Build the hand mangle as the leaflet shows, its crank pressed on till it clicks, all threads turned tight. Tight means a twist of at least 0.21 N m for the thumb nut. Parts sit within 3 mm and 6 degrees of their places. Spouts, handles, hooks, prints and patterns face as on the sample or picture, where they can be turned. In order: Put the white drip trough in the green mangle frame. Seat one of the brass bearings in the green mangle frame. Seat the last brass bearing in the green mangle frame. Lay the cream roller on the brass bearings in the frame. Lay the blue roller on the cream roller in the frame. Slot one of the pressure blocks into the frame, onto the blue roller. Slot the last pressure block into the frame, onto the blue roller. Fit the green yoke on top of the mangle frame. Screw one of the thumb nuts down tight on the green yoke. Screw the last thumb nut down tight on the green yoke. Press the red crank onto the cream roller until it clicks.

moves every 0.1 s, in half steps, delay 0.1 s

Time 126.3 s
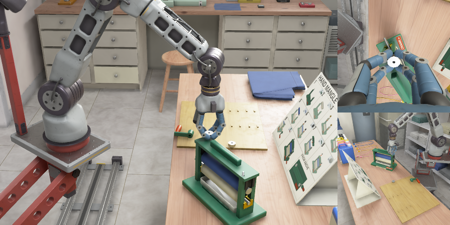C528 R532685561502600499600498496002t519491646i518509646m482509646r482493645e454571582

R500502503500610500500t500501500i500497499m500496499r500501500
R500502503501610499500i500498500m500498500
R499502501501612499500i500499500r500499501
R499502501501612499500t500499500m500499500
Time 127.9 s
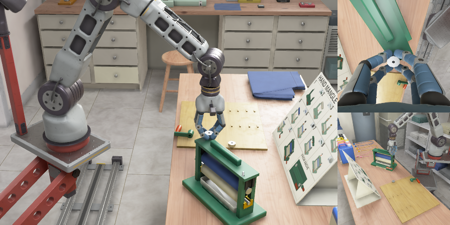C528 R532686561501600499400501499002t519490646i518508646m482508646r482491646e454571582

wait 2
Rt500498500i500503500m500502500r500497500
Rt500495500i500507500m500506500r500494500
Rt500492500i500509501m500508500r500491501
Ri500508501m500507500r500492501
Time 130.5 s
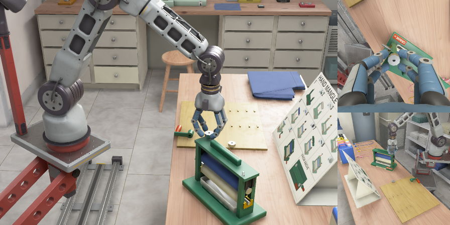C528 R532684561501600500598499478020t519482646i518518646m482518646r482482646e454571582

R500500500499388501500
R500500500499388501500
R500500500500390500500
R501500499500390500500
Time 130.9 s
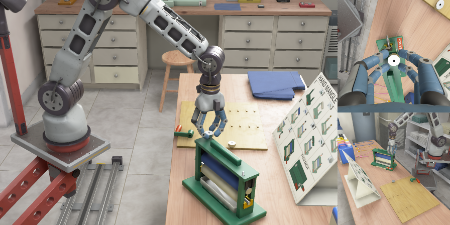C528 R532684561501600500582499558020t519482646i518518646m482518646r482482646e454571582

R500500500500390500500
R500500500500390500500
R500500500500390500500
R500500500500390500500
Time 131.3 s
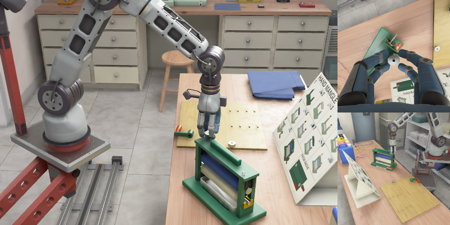C528 R532684561501600500513500599020t519482646i518518646m482518646r482482646e454571582

R500500500500390500500
R500500500500388500500
R500500500500388500500
R500500500499398499500
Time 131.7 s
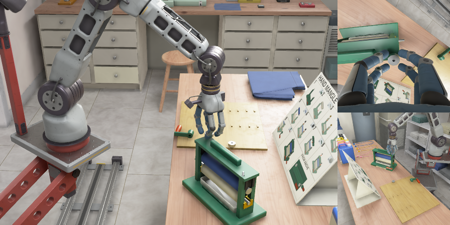C528 R532684561501600500428500569020t519482646i518518646m482518646r482482646e454571582

R500500500499436499500
R500500500500476500500
hold
hold
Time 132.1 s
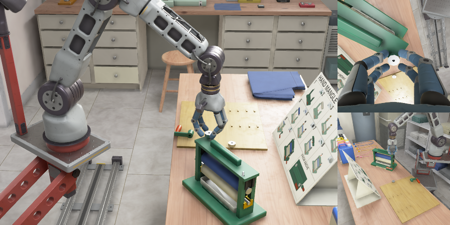C528 R532684561501600500411501546020t519482646i518518646m482518646r482482646e454571582

R499502501t500501500i500499500m500499500r500501500
R500504503t500504500i500495500m500496500r500505500
R501506501
Rt500504500i500495500m500495500r500505500
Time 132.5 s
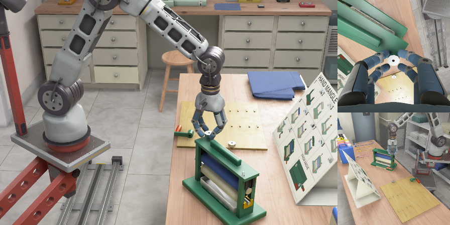C528 R532685561501600500411501546014t519485646i518515647m482515646r482485647e454571582

Rt500504500i500496500m500495500r500504500
R500500500500508500500t500507497i500489495m500489495r500512495
R500502500500546500500t500519490i500473485m500473485r500528485
R500502500500586500500t500519490i500473485m500474485r500527485
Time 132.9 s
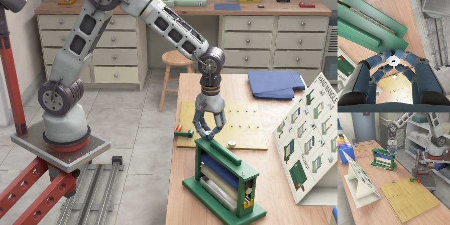C528 R532685561501600500419501558000t519492644i518507644m482506643r482494644e454571582

R500498500500606500500
R500496500500610500500t499514493i500476486m500478488r500524486
R500496500500610500500t499514493i500475485m500477487r500525485
R499496499500610500500m500478487r500524485
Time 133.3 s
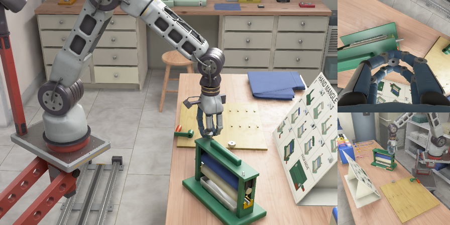C528 R532685561501600500486500599000t520496643i518505644m482503643r482495644e454571582

R499498499500612500500t499511495i500480489m500482491r500521489
R499498499501612501500t498507497i500485492m500488494r500515492
R499498499501610501500t498503499i500490496m500492497r500510496
R497498500500610500500t498501500i500494498m500496499r500506498
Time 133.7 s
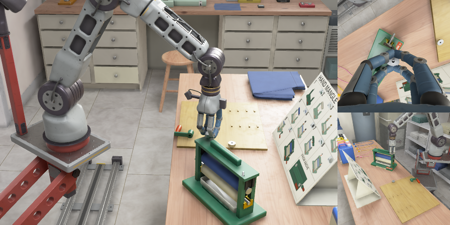C528 R533685561501600500564499577000t520496644i518505644m482503643r482495644e454571582

R497498500500610500500t499499501i500496499m500499500r500504499
R497500500501610501500t499498501i500498499m500499500r500502499
R499500501501612501500i500499499m500501500r500500499
R499502501501612501500t499498501i500501500m500501500r500499500
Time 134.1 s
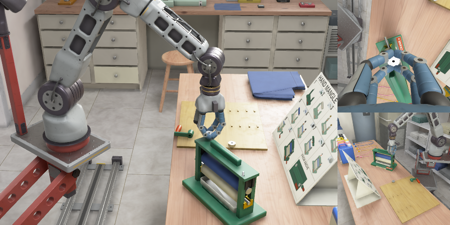C528 R532685561501600500600499505000t519494645i518506645m482505645r482494645e454571582

R499502501500610500500t499497501m500502501r500499500
R499500501500610500500i500501500r500498501
R499500501500610500500i500501500m500502501
R499502501500610500500t499498501m500502501
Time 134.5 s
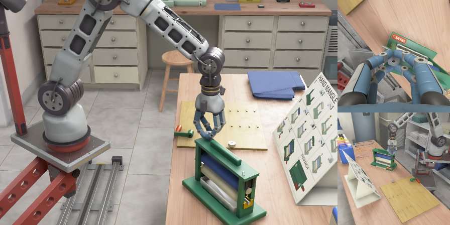C528 R532685561501600500571499430000t519492645i518508645m482506645r482493645e454571582

R500502500500610500500i500501501r500498501
R500502500500612500500m500502501
R500502500501612499500
R500502500501610499500m500502501
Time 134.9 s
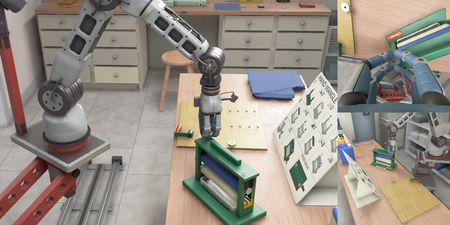C528 R532685561501600500486500401000t519491646i518508646m482508645r482492646e454571582

R500502500500610500500t500499500
R500502500500610500500i500502500
R500502500500610500500
R500502500500612500500
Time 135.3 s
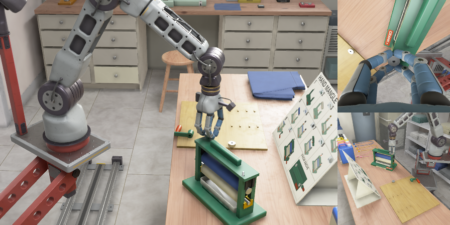C528 R532685561501600500418501443001t519491646i518508646m482508646r482492646e454571582

R500502500500612500500r500499500
R500500500500602500500
R500500500500564500500
R500502500500524500500
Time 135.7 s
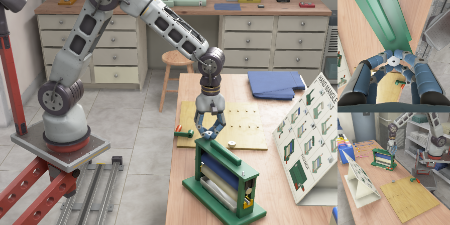C528 R532685561501600500400501498002t519491646i518508646m482508646r482492646e454571582

hold
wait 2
Rt500498501i500503501m500503501r500497501
Rt500494501i500507501m500507501r500493501
Rt500492501i500509501m500509501r500491501
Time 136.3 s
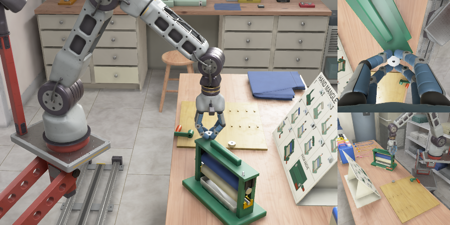C528 R532685561501600500400501500006t519489647i518511646m482510646r482490646e454571582

R500500500t500493500i500508500m500508500r500492500
hold
Ri500502500m500502500r500498500
hold
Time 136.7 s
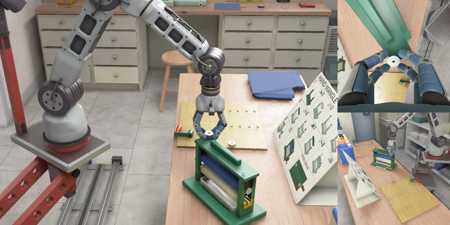C528 R532685561501600500400501500021t519482647i518518646m482518647r482482646e454571582

hold
R500494500
R500490500500494500500
R500492500500456500500
R500498500500412500500
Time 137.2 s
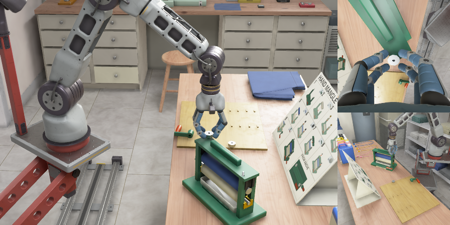C528 R532684561501600500401501486021t519482647i518518646m482518647r482482646e454571582

R500500500500392500500
R500500500500390500500
R500500500500390500500
R500500500500390500500
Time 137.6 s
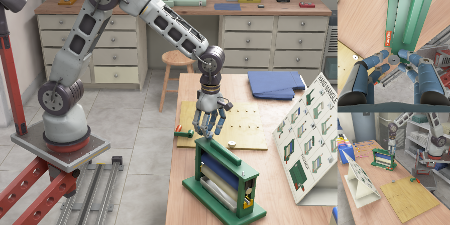C528 R532684561501600500451500413021t519482647i518518646m482518647r482482646e454571582

R500500500500390500500
R500500500500390500500
R500500500500390500500
R500500500500390500500
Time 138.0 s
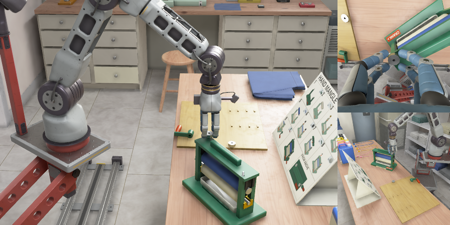C528 R532684561501600500521500402021t519482647i518518646m482518647r482482646e454571582

R500500500500390500500
R500500500500388500500
R500500500500388500500
R500502500500390500500
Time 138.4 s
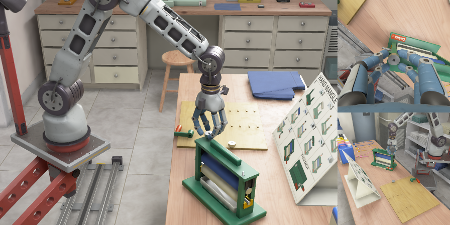C528 R532684561501600500586499450021t519482647i518518646m482518647r482482646e454571582

R500502500500390500500
R500500500500390500500
R500498500500390500500
R500500500500390500500
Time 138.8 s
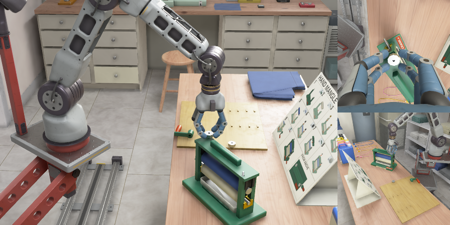C528 R532684561501600500596499529021t519482647i518518646m482518647r482482646e454571582

R500500500500390500500
R500500500500390500500
R500500500500388500500
R500500500499388499500
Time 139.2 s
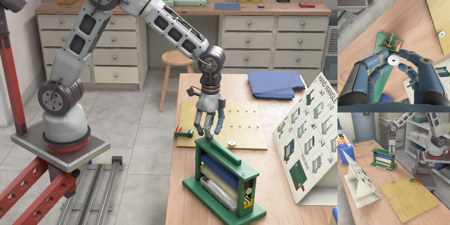C528 R532684561501600500543499590021t519482647i518518646m482518647r482482646e454571582

R500500500499390499500
R500500500500390500500
R500500500500390500500
R500500500500390500500
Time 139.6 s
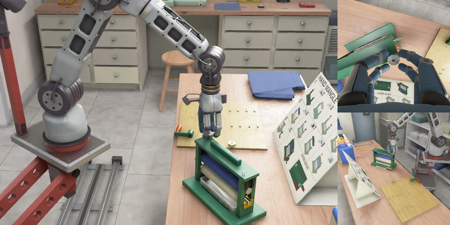C528 R532684561501600500462500593021t519482647i518518646m482518647r482482646e454571582

R500500500499390501500
R500500500500396500500
R500500500500434500500
R500500500
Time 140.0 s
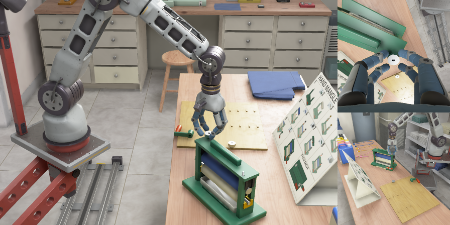C528 R532684561501600500412500547021t519482647i518518646m482518647r482482646e454571582

hold
hold
R500504500t500502500i500499500m500498500r500501500
R500506500t500505500i500495500m500495500r500505500
R500506500t500505500m500495500
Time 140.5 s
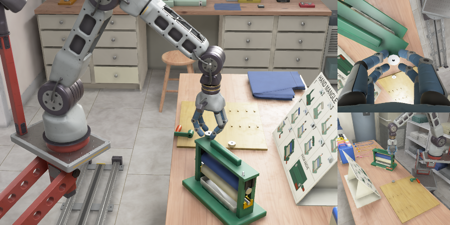C528 R532684561501600500411501546019t519483647i518518646m482517647r482482646e454571582

R500504500t500505500i500495500m500495500r500505500
Rt500502500i500498500m500498500r500502500
R500502500500506500500t500509496i500488495m500487495r500513495
R500500500500546500500t500519491i500474487m500474486r500526487
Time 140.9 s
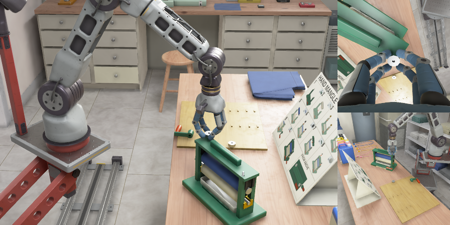C528 R532685561501600500412501547009t519488647i518513646m482512647r482487646e455571582

R500500500500588500500t500516492i500479489m500478488r500521489
R500498500500606500500i500482491m500483491r500518491
R500498500500610500500t499509496i500485492m500485493r500516492
R500498500500610500500t499508497i500486493m500486494r500515493
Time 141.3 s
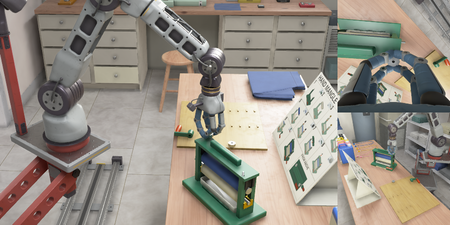C528 R532686561500600500457500590000t520496643i518505644m482504643r482495644e455571582

R500498500500610500500t499507498i500488495m500488495r500513494
R499498499500610500500t499504499i500491497m500492497r500510496
R499498499500610500500t499501499i500494498m500496498r500507497
R500500500500612500500t499500500i500496499m500498499r500504499
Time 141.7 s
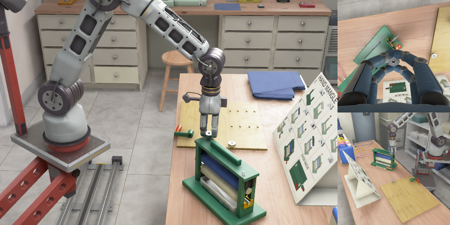C528 R532685561501600500546500589000t520495645i518506645m482505645r482494645e455571582

R499500501500612500500t499499500i500498499m500499499r500502499
R499500501500610500500t499498501i500499500m500501500r500501500
R499500501500610500500i500501500r500499500
R499500501500610500500t499498501m500501501
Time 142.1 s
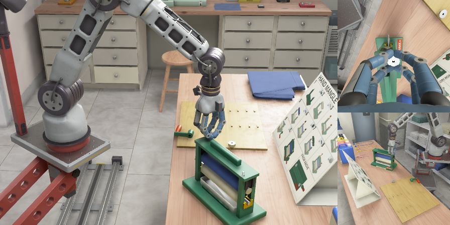C528 R532685561501600500597499526000t519494645i518507645m482507645r482494645e454571582

R499500501500610500500t499498501m500501501
R499500501500610500500i500501501m500502501r500498501
R500500500500610500500t499498501i500501501
R500502500500612500500i500501501
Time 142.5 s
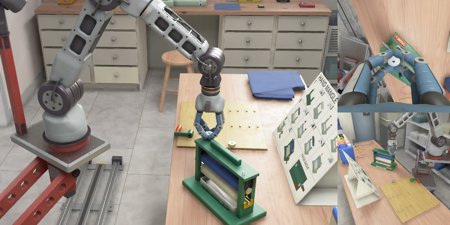C528 R532685561501600500589499455000t519492646i518508646m482508646r482493646e454571582

R500502500500612500500
R500502500501610499500t500499500i500502500
R500502500501610499500
R500502500500610500500t500499500
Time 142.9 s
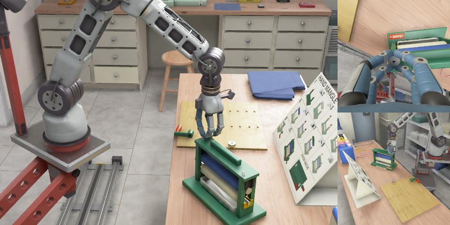C528 R532685561501600500527500404000t519491646i518508646m482508646r482492646e454571582

R500502500500610500500
R500500500500610500500
R500500500500612500500
R500502500500612500500r500499500
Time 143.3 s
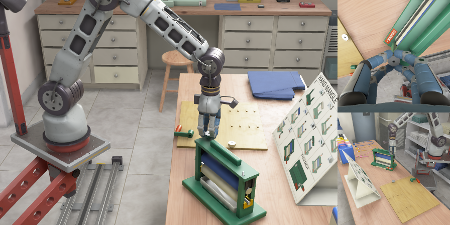C528 R532685561501600500439500421002t519491646i518508645m482508646r482492646e454571582

R500502500500610500500
R500500500500610500500
R500500500500602500500m500501501
R500502500500564500500
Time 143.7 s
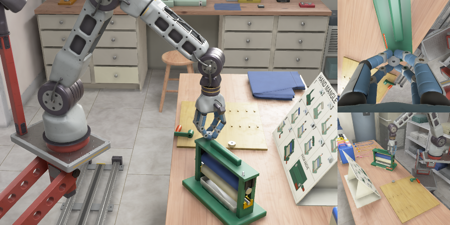C528 R532685561501600500402501480002t519491646i518508645m482508646r482492646e454571582

R500502500500524500500
hold
hold
Ri500501501m500501500
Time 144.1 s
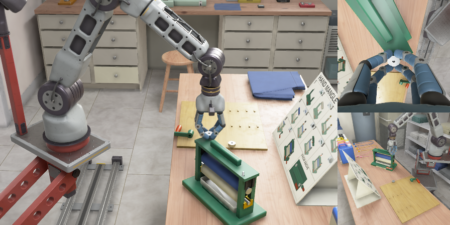C528 R532685561501600500400501500002t519491646i518508646m482509646r482492646e455571582

Rt500498500i500503501m500503500r500497501
Rt500494500i500507501m500506500r500493501
Rt500492501i500509501m500509501r500491501
R500500500i500508500r500492500
Ri500505500r500495500
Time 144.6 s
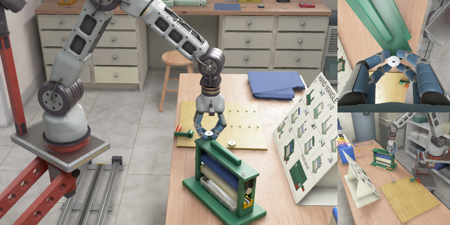C528 R532686561501600500400501500017t519484647i518516646m482516647r482484646e455571582

Ri500502500m500502500r500498500
hold
R500498500
R500494500
R500490500500494500500
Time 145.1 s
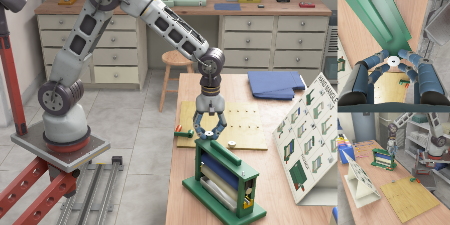C528 R532685561501600500400501499019t519483647i518518646m482518647r482482646e454571582

R500492500500454500500
R500496500500412500500
R500500500500394500500
R500500500500390500500
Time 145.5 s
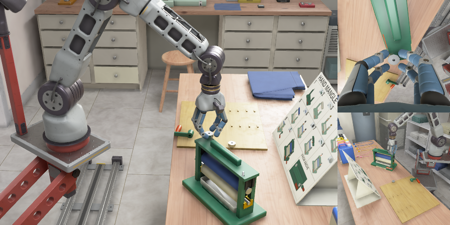C528 R532684561501600500414501448019t519483647i518518646m482518647r482482646e454571582

R500500500500390500500
R500500500500390500500
R500500500500390500500
R500500500500390500500
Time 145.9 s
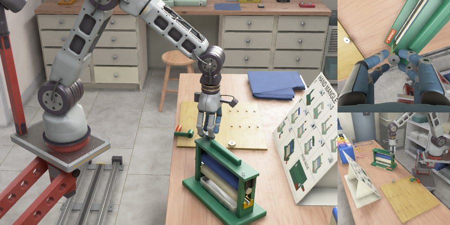C528 R532684561501600500490500400019t519483647i518518646m482518647r482482646e454571582

R500500500500390500500
R500500500500390500500
R500500500500390500500
R500500500500388500500
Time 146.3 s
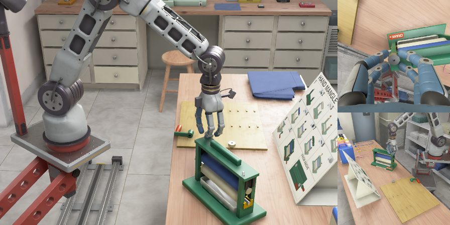C528 R532684561501600500567499425019t519483647i518518646m482518647r482482646e454571582

R500500500500388500500
R500500500500390500500
R500500500500390500500
R500500500500390500500
